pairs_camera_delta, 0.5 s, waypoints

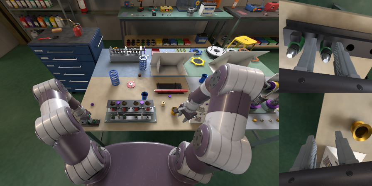R 288 165 718, 0 62 79, -41 -72 56, 38. L -407 221 847, 0 61 79, -100 -1 1, 35. Base. Head 0 52. Camera 1604, 0 -61 -79

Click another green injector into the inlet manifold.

R: position x=+0 y=+0 z=+0 rotation rx=+0.0 ry=-0.1 rz=+0.0 | L: position x=+0 y=-1 z=+0 grip=-34 | base forward=+0 left=+0 turn_left=+0.0 | head pan=+0.1 tilt=+0.0
